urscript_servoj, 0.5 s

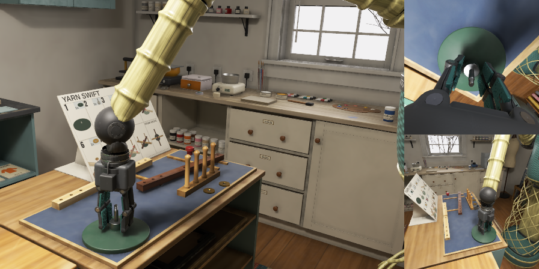R joints 111 -17 15 80 -14 -30 120, 783 105 58, 1 0 -100, -100 -5 -1, 41. Torso joints 844. Base. Camera 376 867 525, 25 -93 -28, -96 -27 4
servoj([1.9451, -0.2896, 0.2610, 1.4018, -0.2419, -0.5304, 2.0911])
rq_move(161)
set_torso([0.844])
set_base([0.000, 0.000, 0.0000])

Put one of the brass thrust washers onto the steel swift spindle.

servoj([2.0866, -0.2022, 0.3301, 1.5274, -0.3216, -0.5680, 2.0788])
set_base([0.000, 0.000, -0.0002])
